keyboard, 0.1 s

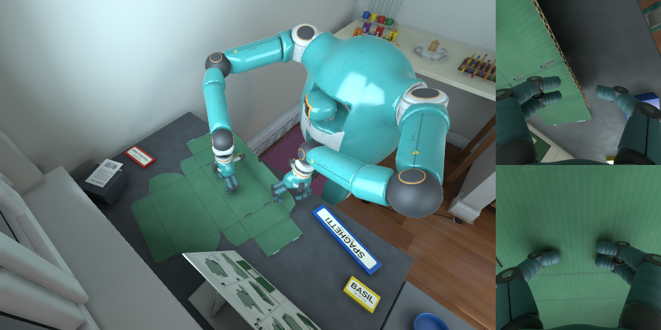R -81 836 602, -2 100 -2, 56 -1 -83, 46, tips 0 -33 129, 12 30 129, -12 30 130. L 145 793 504, -17 98 -5, 98 17 10, 46, tips 0 32 130, 12 -31 130, -12 -31 130. Base. Camera 838, 0 77 64, 100 -1 0

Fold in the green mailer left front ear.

L> a3 f9 s2 x1
